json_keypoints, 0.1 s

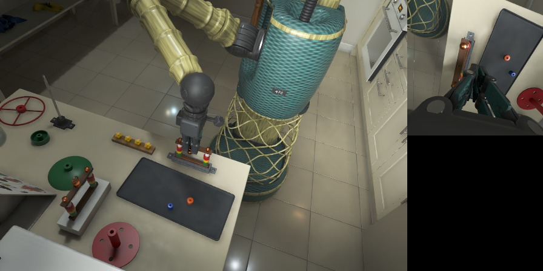R 665 -247 147, 0 0 -100, 100 -2 0, 3. Base. Camera 1188 -121 818, -65 -11 -75, -30 95 11
{"arm": {"points": [665.0, -247.1, 267.5, 654.0, -246.4, 147.4, 676.9, -246.9, 147.5]}, "base": [0.0, 0.0, 0.000]}

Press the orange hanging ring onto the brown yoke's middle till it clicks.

{"arm": {"points": [649.8, -246.6, 267.6, 640.3, -245.8, 147.6, 660.3, -246.3, 147.7]}, "base": [-0.2, 0.0, 0.000]}
